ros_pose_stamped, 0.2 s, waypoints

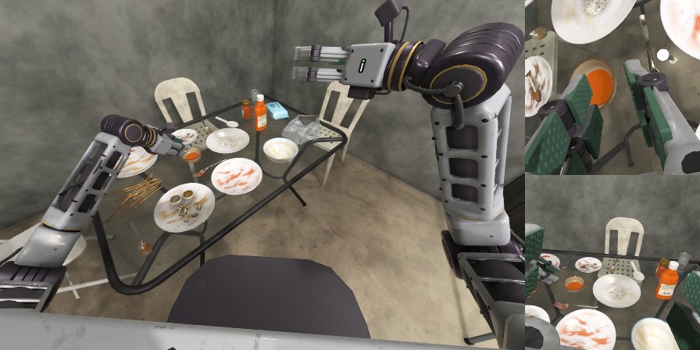R 531 -75 504, 69 70 -18, 67 -72 -21, 112. L 661 369 174, 64 -19 -74, -57 -77 -30, 32. Camera 106 6 617, 69 4 -72, 6 -100 0
right_pose: {position: {x: 0.5310, y: -0.0745, z: 0.5044}, orientation: {x: -0.736, y: -0.218, z: -0.562, w: 0.306}}
right_gripper: {position: 0.1119}
left_pose: {position: {x: 0.6609, y: 0.3691, z: 0.1735}, orientation: {x: -0.869, y: 0.340, z: -0.359, w: 0.031}}
left_gripper: {position: 0.0320}

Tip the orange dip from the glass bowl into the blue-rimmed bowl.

right_pose: {position: {x: 0.5309, y: -0.0747, z: 0.5044}, orientation: {x: -0.736, y: -0.218, z: -0.563, w: 0.307}}
left_pose: {position: {x: 0.6935, y: 0.3635, z: 0.1316}, orientation: {x: -0.891, y: 0.328, z: -0.308, w: 0.060}}
